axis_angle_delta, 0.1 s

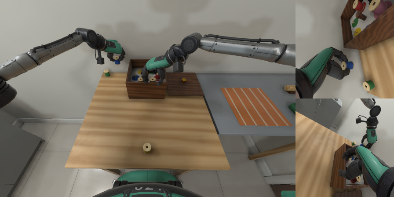R 503 -22 150, 4 6 -100, 33 94 7, 39, tips 15 20 124, 24 74 125, 6 74 125, -10 40 66, -21 39 59. L 714 181 134, 45 21 -86, -42 91 1, 24, tips 15 -28 124, 24 -67 125, 6 -68 125, -10 -41 57, -22 -41 52. Base. Head 0 45. Camera 130 0 499, 62 0 -78, 0 -100 0

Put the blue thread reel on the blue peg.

right position: -3.9 0.3 -0.8; rotation: 0.10 -0.10 0.99 9.6; gripper: 4.0; thumb: 0.0 0.0 0.0; middle: 0.0 0.0 0.0; ring: 0.0 0.0 -0.1; little: 0.0 -0.1 0.1
left position: -1.9 -2.6 4.0; rotation: 0.00 0.00 1.00 7.0; gripper: 0.9; thumb: 0.2 -1.5 -0.5; index: -0.1 0.8 -0.2; middle: 0.0 0.8 -0.2; ring: -0.1 -0.1 -0.1; little: 0.0 0.0 0.0
base: 0.0 0.0 0.0
